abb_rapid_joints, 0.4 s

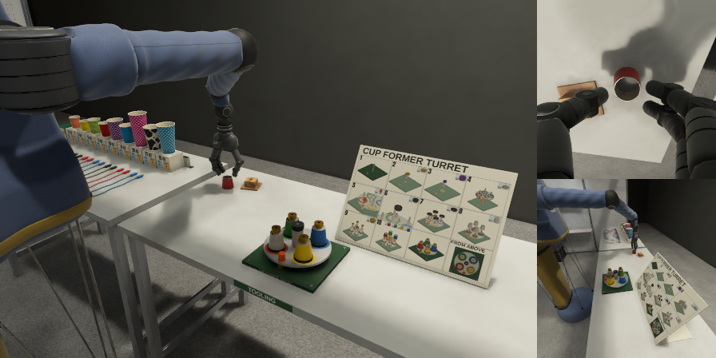R joints 90 2 -118 62 -65 13 56, 901 77 75, 0 0 -100, -11 99 0, 48, tips 0 -36 177, 15 35 178, -15 35 178. Torso joints 836. Base. Camera -248 -944 710, 75 53 -40, 57 -82 -2
MoveAbsJ [90.1,1.8,-118.4,61.9,-64.6,12.8,56.4], vmax, fine, tool0;
g_MoveTo 48.4;
Set_thumb [0.0,-36.1,176.8];
Set_index [15.2,34.9,178.4];
Set_middle [-15.2,34.6,178.0];
Set_torso [836.4];
Set_base [0.0,0.0,0.0];

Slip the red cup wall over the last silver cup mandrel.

MoveAbsJ [88.0,1.3,-118.9,60.2,-63.5,11.8,55.8], vmax, fine, tool0;
Set_thumb [0.0,-36.0,176.7];
Set_index [15.2,35.0,178.4];
Set_middle [-15.2,34.7,178.0];
